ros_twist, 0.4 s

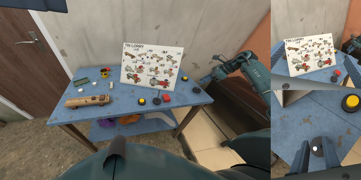R 514 -527 100, 34 38 -86, 74 -67 0, 24. L 357 114 482, 69 -71 -14, -72 -67 -19, 110. Base. Head -9 43. Camera 111 -13 468, 72 -11 -69, -16 -99 0

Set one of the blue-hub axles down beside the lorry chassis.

right_twist: {linear: {x: 0.001, y: 0.000, z: -0.001}, angular: {x: 0.00, y: 0.00, z: 0.00}}
right_gripper: {position: 0.000}
left_twist: {linear: {x: 0.000, y: 0.000, z: 0.000}, angular: {x: 0.00, y: 0.00, z: 0.00}}
left_gripper: {position: 0.110}
cmd_vel: {linear: {x: 0.000, y: 0.000}, angular: {z: 0.000}}
head: {pan: 0.00, tilt: 0.00}
